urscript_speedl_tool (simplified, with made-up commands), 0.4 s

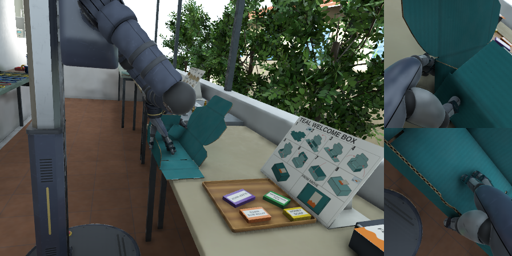R -139 399 1015, -42 88 -22, 79 47 40, 79, tips 13 59 120, 23 143 98, 6 163 88, -19 146 97, -40 123 85. L -57 385 1225, -15 45 -88, -99 -6 14, 63, tips 22 -41 119, 13 -121 113, 0 -117 124, -15 -122 115, -32 -112 97. Base. Camera 1234, 3 28 96, 99 -11 0

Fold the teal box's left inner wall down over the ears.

right: speedl(in_tool([0.000, 0.000, 0.000, 0.00, 0.00, 0.00]), a=5)
right: rq_move(85)
right: set_thumb([0.000, 0.000, 0.000])
right: set_index([0.000, 0.000, 0.000])
right: set_middle([0.000, 0.000, 0.000])
right: set_ring([0.000, 0.000, 0.000])
right: set_little([0.000, 0.000, 0.000])
left: speedl(in_tool([0.025, 0.062, 0.037, -0.23, 0.06, -0.01]), a=5)
left: rq_move(89)
left: set_thumb([-0.009, 0.000, 0.000])
left: set_index([0.000, 0.000, 0.000])
left: set_middle([0.000, 0.000, 0.000])
left: set_ring([0.000, 0.000, 0.000])
left: set_little([0.000, 0.000, 0.000])
set_base([0.000, 0.000, 0.000])
